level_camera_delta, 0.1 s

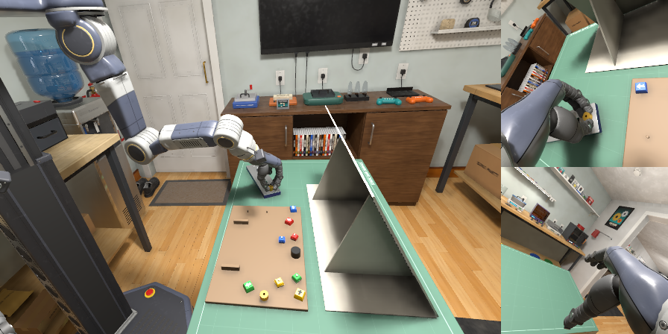R -226 221 105, 56 77 -32, 67 -64 -38, 96, tips 15 -12 123, 21 106 124, 4 106 125, -13 107 122, -28 104 102. L 30 437 640, -1 100 0, -85 -1 -53, 8, tips 15 -36 123, 24 -59 125, 6 -60 124, -9 -40 58, -21 -40 52. Base. Camera 471, -4 49 87, 100 7 0

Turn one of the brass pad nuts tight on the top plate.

R500500500t500500500i500500500m500500500r500500500 L500499501500549499492t500492497i499506498m500503499r500499499l500500499 B500500500
